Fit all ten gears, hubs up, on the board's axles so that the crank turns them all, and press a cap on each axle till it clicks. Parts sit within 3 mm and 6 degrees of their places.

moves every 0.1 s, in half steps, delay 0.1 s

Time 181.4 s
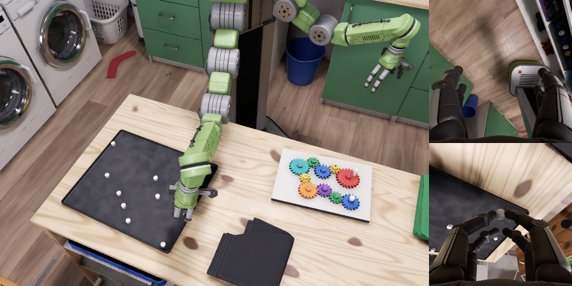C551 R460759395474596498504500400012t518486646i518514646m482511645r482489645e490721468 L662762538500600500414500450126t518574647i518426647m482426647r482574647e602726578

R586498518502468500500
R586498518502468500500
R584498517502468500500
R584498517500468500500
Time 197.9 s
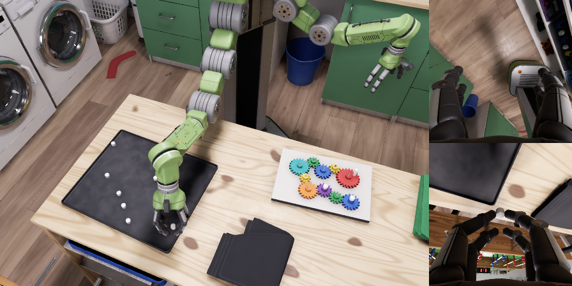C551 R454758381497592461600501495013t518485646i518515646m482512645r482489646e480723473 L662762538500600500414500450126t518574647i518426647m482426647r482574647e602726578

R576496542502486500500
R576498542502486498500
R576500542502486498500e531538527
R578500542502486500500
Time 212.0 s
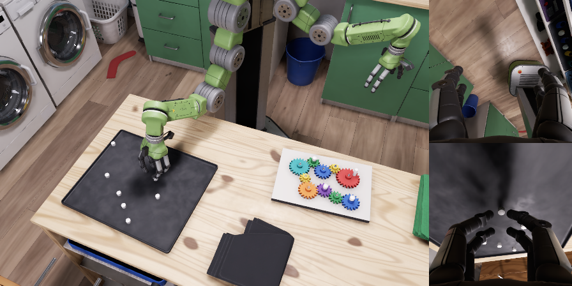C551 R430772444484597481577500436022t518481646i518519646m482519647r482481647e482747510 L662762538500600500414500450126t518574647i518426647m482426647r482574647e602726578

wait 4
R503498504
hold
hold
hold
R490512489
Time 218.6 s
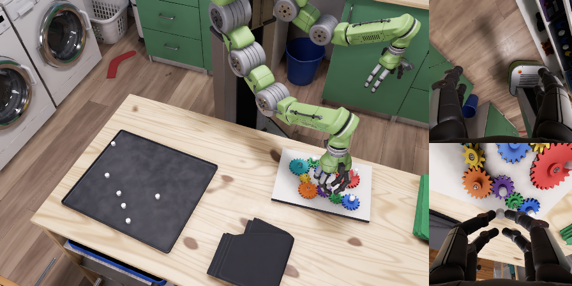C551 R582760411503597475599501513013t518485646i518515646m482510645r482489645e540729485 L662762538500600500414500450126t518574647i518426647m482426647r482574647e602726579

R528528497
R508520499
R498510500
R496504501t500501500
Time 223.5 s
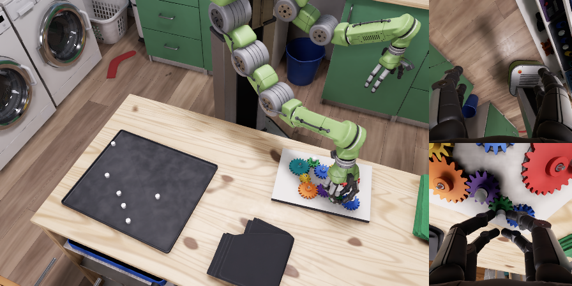C551 R589771409504597475599500517016t519485645i518517645m482509643r482490644e542729485 L662762538500600500414500450126t518574647i518426647m482426647r482574647e602726579

R498480502t499500501i500500501m500504502r500497502
R498482500t499499501
R498484500t499504499i500493498m500493499r500507498
Rt500504501i500496501m500498501r500503501
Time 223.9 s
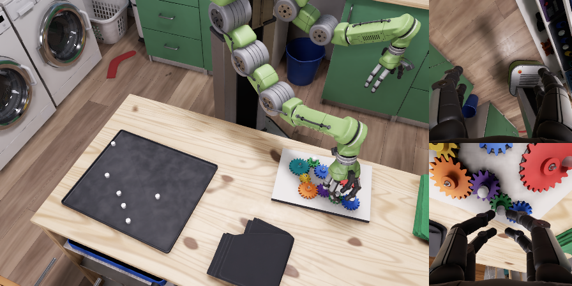C551 R589767409504597475599500517017t519484646i518517646m482515646r482485646e543728485 L662762538500600500414500450126t518574647i518426647m482426647r482574647e602726579

R498494502t500504501i500497501m500497501r500503501
R498500500t500503501i500497501m500497501r500502501
R498506500t500505500i500495500m500496500r500505500
R498514502t500506500i500494500m500495500r500505500
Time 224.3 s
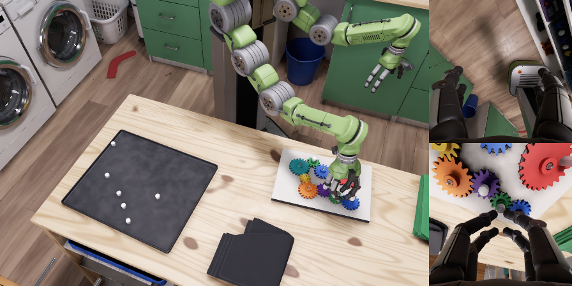C551 R589766409504597475599500517008t518489647i518512647m482511647r482489647e543728484 L662762538500600500414500450126t518574647i518426647m482426647r482574647e602726579

R498518502t500506500i500495500m500495500r500505500
R498522502t500503499i500495498m500497499r500503499
R496528503t500506497i500490495m500493496r500508496
hold
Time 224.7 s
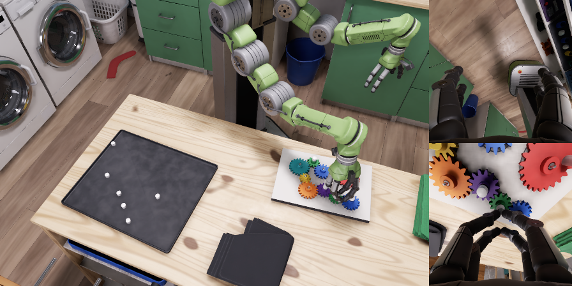C551 R590768409505597474599500517001t518493647i518510647m482507647r482493647e543728485 L662762538500600500414500450126t518574647i518426647m482426647r482574647e602726579

R496526503
Rr500506497
hold
R496522503t500504499i500493498m500495498r500504498
R496506503t500501499i500497499m500498499r500502499
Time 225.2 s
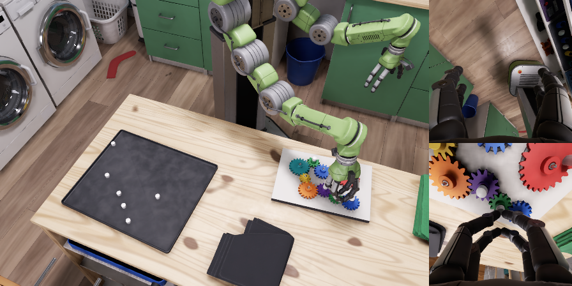C551 R590768409505597474599500517001t518493646i518510646m482507646r482494646e543728484 L662762538500600500414500450126t518574647i518426647m482426647r482574647e602726578

R494486503t500499500i500501500m500501500r500499500
R494472503t500499500i500501500m500502500r500499500
R486460502498502500500t500498500i500502500m500502500r500498500
R459458507498506500500t500493500i500507500m500506500r500493500
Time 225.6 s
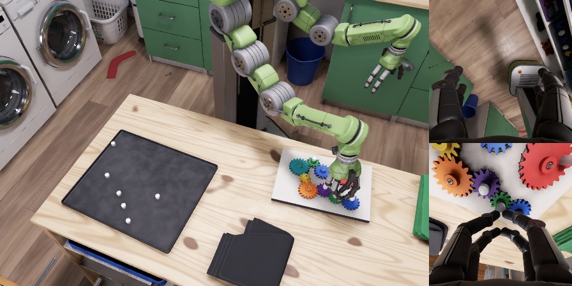C551 R589765409504597475599500517003t518492646i518511646m482508646r482493646e543727484 L662762538500600500414500450126t518574647i518426647m482426647r482574647e602726578

R427462510500510500500t500490500i500509500m500510500r500489500
R400476510500514500500i500506500
R386488509500516500500
R382498509502516502500t500498500
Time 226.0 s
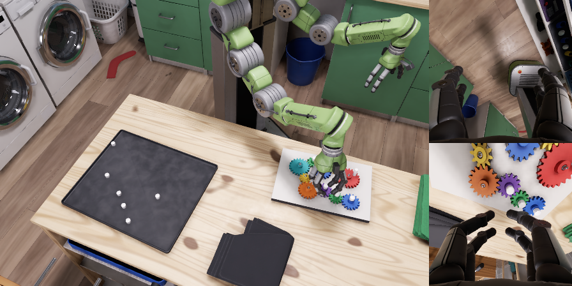C551 R573758410503596473600500509020t518482646i518519646m482517646r482483646e537731486 L662762538500600500414500450126t518574647i518426647m482426647r482574647e602726579

R382500511502516502500
R382500511502518502500
R380500512500518502500
R380500512500516502500
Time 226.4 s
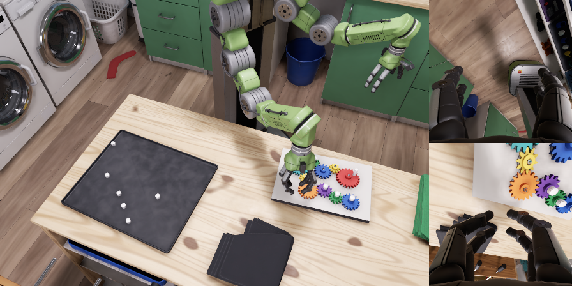C551 R550758412500597474600499498022t518481646i518519646m482518646r482482646e525737489 L662762538500600500414500450126t518574647i518426647m482426647r482574647e602726579

R380500512502516502500
R380500512502516502500
R380500512502518502500
R382500511500518502500
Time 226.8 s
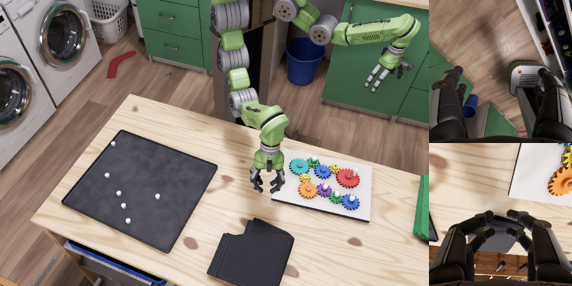C551 R525758415497597474599500486022t518481646i518519646m482518646r482482646e515740493 L662762538500600500414500450126t518574647i518426647m482426647r482574647e602726578

R382500511500516500500
R382500511500516500500
R382500511500516502500
R383498513500516502500
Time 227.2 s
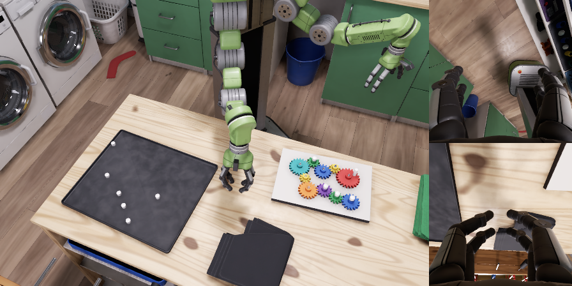C551 R501758417494597475597499475022t518481646i518519646m482518646r482482646e505741496 L662762538500600500414500450126t518574647i518426647m482426647r482574647e602726578

R383498513500516502500
R385500513500518502500
R385500513500518502500
R385498513500516502500
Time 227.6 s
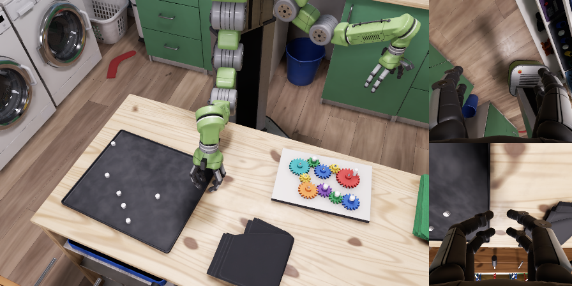C551 R477758419491597476593500464022t518481646i518519646m482518646r482482646e496741497 L662762538500600500414500450126t518574647i518426647m482426647r482574647e602726578

R383498513500516502500
R383500513500516502500
R387506513500516500500
R392520512498516500500
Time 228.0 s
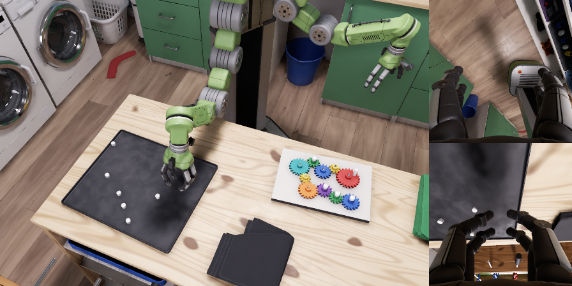C551 R452759421488597478589500453022t518481646i518519646m482518646r482482646e487740495 L662762538500600500414500450126t518574647i518426647m482426647r482574647e602726578

R405536512498514502500
R433548509500510502500
R461550507500506502500
R483540505
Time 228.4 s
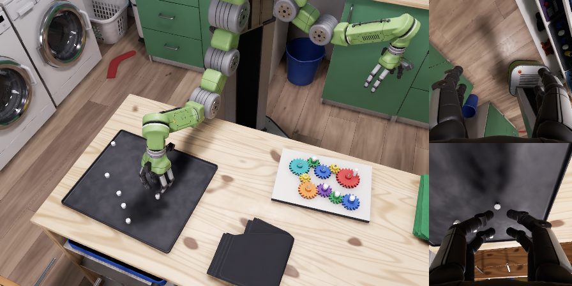C551 R435767423487597479584500446022t518481646i518519646m482518646r482482646e479740495 L662762538500600500414500450126t518574647i518426647m482426647r482574647e602726578

R496526503
hold
hold
Re508484509
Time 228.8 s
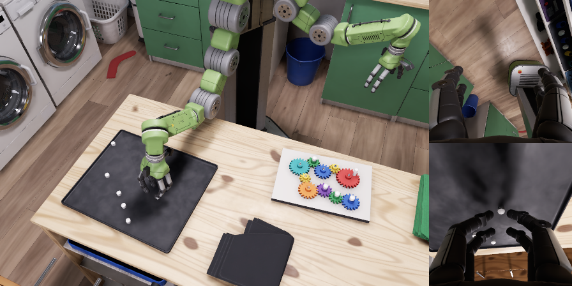C551 R433772423486597479584500446022t518481646i518519646m482518646r482482646e479742497 L662762538500600500414500450126t518574647i518426647m482426647r482574647e602726578

hold
Re506486509
hold
Re505488507
Re505488507
Re505488507
Re505488507
R503498504
Re506488509
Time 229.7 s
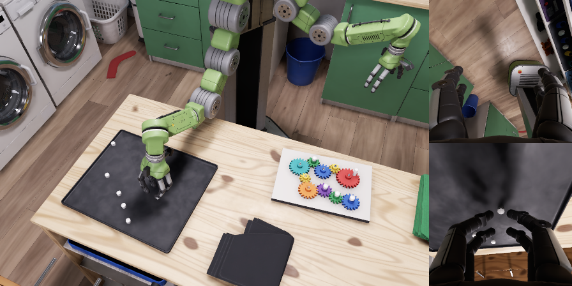C551 R433772423486597479584501446022t518481646i518519646m482518646r482482646e479742497 L662762538500600500414500450126t518574647i518426647m482426647r482574647e602726578

R503498504
hold
hold
hold
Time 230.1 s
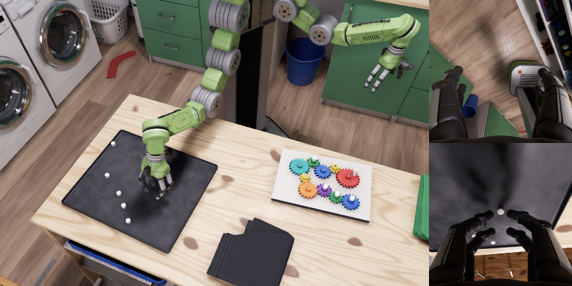C551 R434772423486597479584501446022t518481646i518519646m482518646r482482646e480741497 L662762538500600500414500450126t518574647i518426647m482426647r482574647e602726578

R494512491
R487526480
R489532482
R494528491t500502500i500497500m500499500r500501500
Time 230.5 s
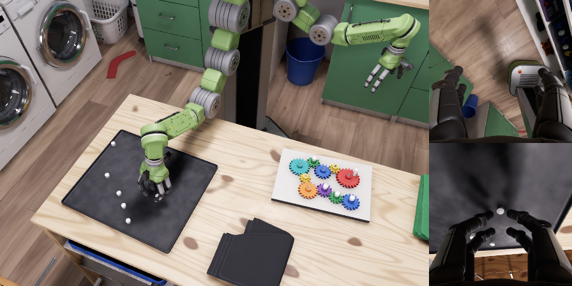C551 R432776421486597479584501445022t518481646i518519646m482518646r482482646e479741496 L662762538500600500414500450126t518574647i518426647m482426647r482574647e602726578

R498524498t500504500i500495500m500497500r500504500
R500516502
R501508504t500504500i500496500m500496500r500504500
Rt501500500i500499500m500500501r500501500
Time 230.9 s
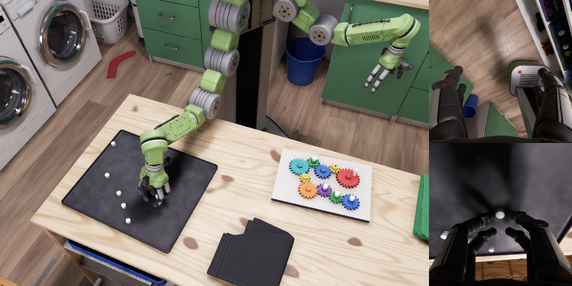C551 R432780420486597479584500445014t518485646i518515646m482516646r482485646e479742496 L662762538500600500414500450126t518574647i518426647m482426647r482574647e602726578

Rt501501500i500497499m500498500r500502500
Rt500502499i500496499m500498499
hold
R500500502
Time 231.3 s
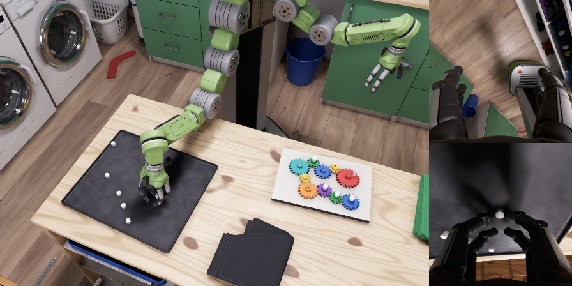C551 R432780420486597479584500445013t518485646i518514646m482514646r482487646e479742496 L662762538500600500414500450126t518574647i518426647m482426647r482574647e602726578

R500498502
R500494502
R500488502
R500480502
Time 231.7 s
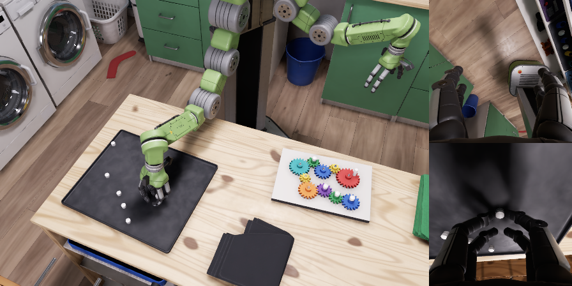C551 R432780420486597479584500445013t518485646i518514646m482513645r482487646e479742496 L662762538500600500414500450126t518574647i518426647m482426647r482574647e602726578

R500466502
R503452504
R512436502500498500500
R525426502500494500500
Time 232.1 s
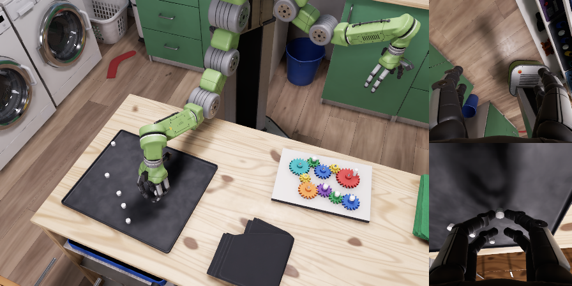C551 R432772420486597479584500446013t518485646i518514646m482513645r482487646e478740495 L662762538500600500414500450126t518574647i518426647m482426647r482574647e602726578

R545430503500488500500
R562444506500482498500
R574462506500478498500
R582476505500478500500
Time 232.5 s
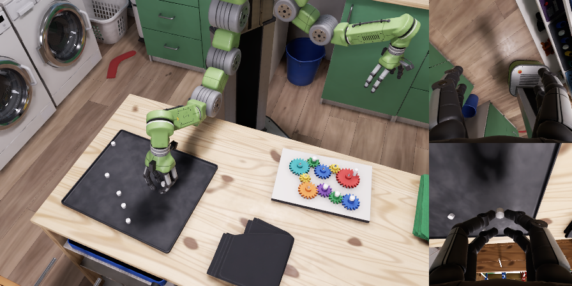C551 R442760420488596477589500454013t518485646i518514646m482513645r482487646e480737494 L662762538500600500414500450126t518574647i518426647m482426647r482574647e602726578

R586490504502476500500
R586496504502476500500
R586500506502476498500
R588498506500476498500
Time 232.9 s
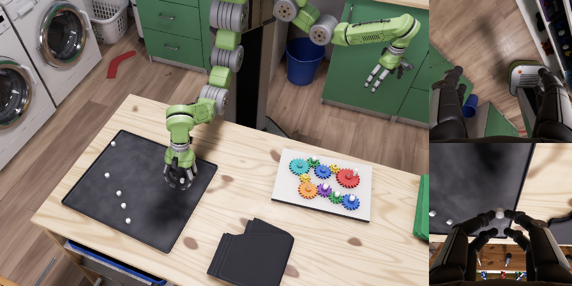C551 R459758421491597475595501469013t518485646i518514646m482513645r482487646e487738496 L662762538500600500414500450126t518574647i518426647m482426647r482574647e602726578

R586498506500476498500
R586500506500476500500
R586500506500476500500
R586498506500476498500
